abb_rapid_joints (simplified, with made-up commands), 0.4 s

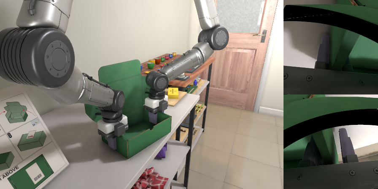R joints -19 17 -62 93 -9 -69 73, 44 -50 36, 0 0 -100, -11 -99 0, 30. L joints -15 35 -64 97 1 -60 62, 68 180 26, 0 0 -100, -11 -99 0, 9. Torso joints 728. Base. Camera -389 576 457, 59 -72 -37, -78 -63 -1
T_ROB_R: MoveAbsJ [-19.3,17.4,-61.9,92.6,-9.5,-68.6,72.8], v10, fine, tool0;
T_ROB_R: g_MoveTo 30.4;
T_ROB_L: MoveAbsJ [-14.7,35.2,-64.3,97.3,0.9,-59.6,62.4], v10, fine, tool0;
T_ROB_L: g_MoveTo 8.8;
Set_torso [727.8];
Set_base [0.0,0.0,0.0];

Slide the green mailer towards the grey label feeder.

T_ROB_R: MoveAbsJ [-21.0,19.2,-61.6,100.8,-9.8,-74.3,71.9], v100, fine, tool0;
T_ROB_L: MoveAbsJ [-14.7,35.1,-64.3,97.2,0.9,-59.6,62.4], v10, fine, tool0;
T_ROB_L: g_MoveTo 6.7;
Set_base [0.0,-0.1,0.0];
